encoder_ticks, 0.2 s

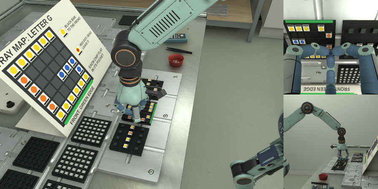R joints 5 40 85 1 47 -50, 556 -51 25, 1 0 -100, 71 70 1, 9, tips 0 -13 132, 11 6 133, -11 6 133. Torso joints 278. Base. Camera 508 445 606, 3 -71 -70, -100 1 -5
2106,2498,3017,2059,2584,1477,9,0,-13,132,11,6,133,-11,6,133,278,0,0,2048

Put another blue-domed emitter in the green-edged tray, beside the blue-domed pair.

2146,2478,3065,2064,2559,1434,0,0,-9,130,6,3,129,-6,3,129,278,0,0,2048
